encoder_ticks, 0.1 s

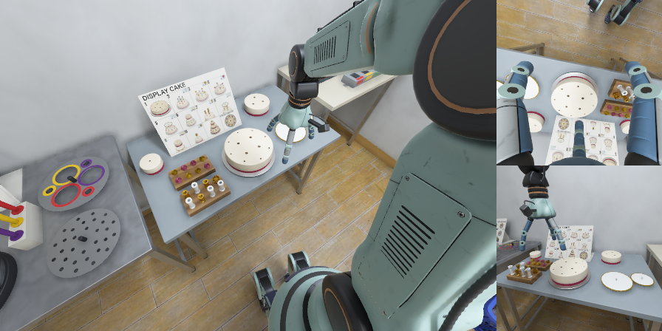R joints 7 7 109 1 56 -98, 410 -50 287, 0 0 -100, 0 100 0, 142, tips 0 -82 147, 71 41 147, -71 41 147. Torso joints 249. Base. Camera 43 191 746, 55 -15 -82, -27 -96 0
2127,2123,3286,2063,2680,937,142,0,-82,147,71,41,147,-71,41,147,249,0,0,2048

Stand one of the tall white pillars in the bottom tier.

2127,2125,3284,2063,2681,937,142,0,-82,147,71,41,147,-71,41,147,249,1,0,2051
